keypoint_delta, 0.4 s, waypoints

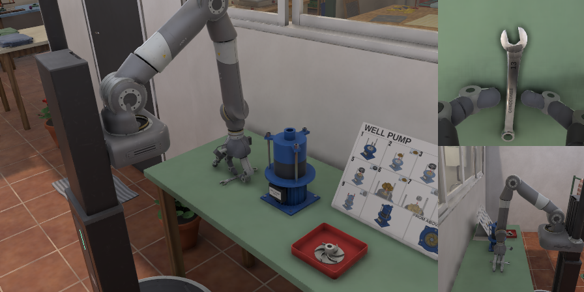R 8 888 1474, 0 100 0, -54 0 84, 26, tips 0 -26 158, 30 124 157, 0 23 160, -30 125 157. Camera 891, -4 45 89, 100 8 0

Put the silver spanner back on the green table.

R499501500496500508505500495t500504500i500499501m500495500r500500500
